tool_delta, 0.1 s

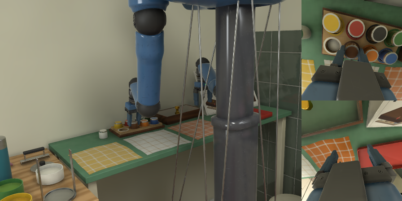R 286 427 1761, 0 100 1, 84 0 55, 94. L -119 482 1595, -14 97 22, 86 0 51, 43. Base. Camera 537, -1 22 97, 100 6 0

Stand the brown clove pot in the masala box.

R500500500 L499500505500500500495 B500500500
